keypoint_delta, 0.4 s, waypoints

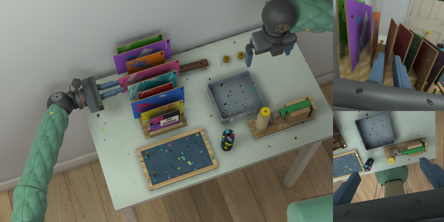R 246 1346 772, 0 100 0, 95 0 30, 110. L -213 1584 804, 95 0 32, 32 6 -94, 16. Base. Camera 1708, -3 91 41, 100 4 0

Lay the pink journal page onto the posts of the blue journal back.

R500500501499501499499501499 L513500505499501500499501500 B500500500
